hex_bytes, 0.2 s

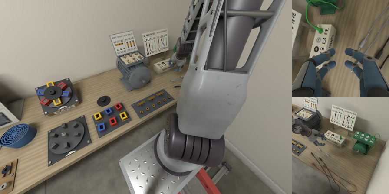R 221 420 641, 9 83 54, 69 34 -64, 23, tips 19 -20 146, 18 20 147, -18 19 147, -18 -20 146. Base. Camera 525, 0 78 63, 100 0 0

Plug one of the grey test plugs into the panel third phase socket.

79E85C7AC6F5724931D0A800800800800800800800800800800800800800800800
